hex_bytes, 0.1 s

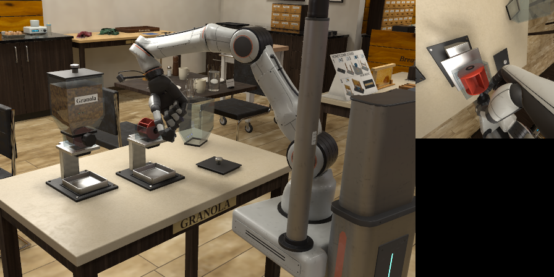R -124 473 1477, 14 61 -78, 49 64 59, 19, tips 23 41 177, 21 98 178, 9 64 89, -14 61 79, -31 59 72. Camera 1506, 1 31 95, 100 -3 0

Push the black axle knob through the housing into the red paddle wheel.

81B7FD7EC7F88DE804F88800800800800800800800800800800800800800800800
